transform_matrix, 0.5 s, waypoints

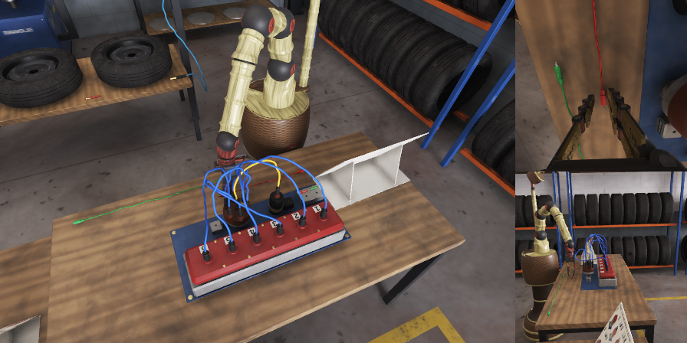R 349 -443 39, -2 -9 -100, 99 -13 -1, 28. Base. Camera 1116 -700 1059, -58 31 -75, 46 89 1
matrix: 0.124 0.992 -0.016 0.349 0.988 -0.125 -0.088 -0.443 -0.089 -0.005 -0.996 0.039; gripper: 0.028
base: 0.000 0.000 0.000

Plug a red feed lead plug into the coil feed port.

matrix: 0.093 0.996 0.002 0.352 0.994 -0.093 -0.057 -0.448 -0.057 0.007 -0.998 0.015
